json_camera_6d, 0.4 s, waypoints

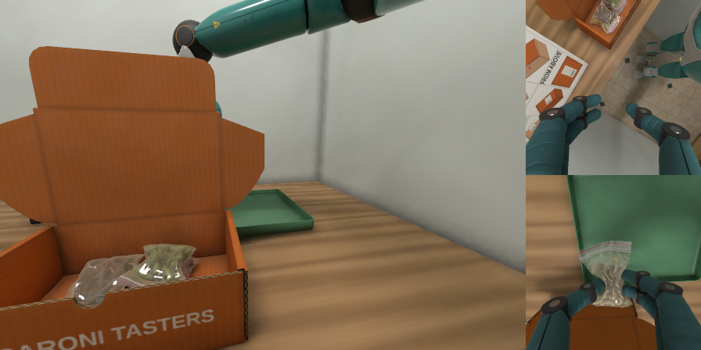R -125 -11 429, 1 98 19, 97 -5 22, 22, tips 0 -20 144, 12 19 146, -12 20 146. L -366 -99 -41, 13 94 31, 70 13 -71, 34, tips 0 26 146, 12 -25 147, -12 -25 147. Base. Head -44 11. Camera 204, 0 -98 -20
{"right": {"position": [-0.125, -0.011, 0.429], "rotation": [-0.228, -0.186, 0.956, 0.974, -0.049, 0.223], "gripper": 0.022, "thumb": [0.000, -0.020, 0.144], "index": [0.012, 0.019, 0.146], "middle": [-0.012, 0.020, 0.146]}, "left": {"position": [-0.366, -0.099, -0.041], "rotation": [0.707, -0.305, 0.638, 0.695, 0.133, -0.706], "gripper": 0.034, "thumb": [0.000, 0.026, 0.146], "index": [0.012, -0.025, 0.147], "middle": [-0.012, -0.025, 0.147]}, "base": [0.000, 0.000, 0.000], "head": [-0.761, 0.197]}

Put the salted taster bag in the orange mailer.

{"right": {"position": [-0.121, -0.018, 0.430], "rotation": [-0.220, -0.194, 0.956, 0.976, -0.049, 0.214], "gripper": 0.016, "thumb": [0.000, -0.017, 0.143], "index": [0.012, 0.017, 0.146], "middle": [-0.012, 0.017, 0.145]}, "left": {"position": [-0.366, -0.099, -0.041], "rotation": [0.707, -0.305, 0.638, 0.695, 0.133, -0.707], "gripper": 0.034, "thumb": [0.000, 0.026, 0.146], "index": [0.012, -0.025, 0.147], "middle": [-0.012, -0.025, 0.147]}, "base": [0.000, 0.000, 0.000], "head": [-0.759, 0.197]}
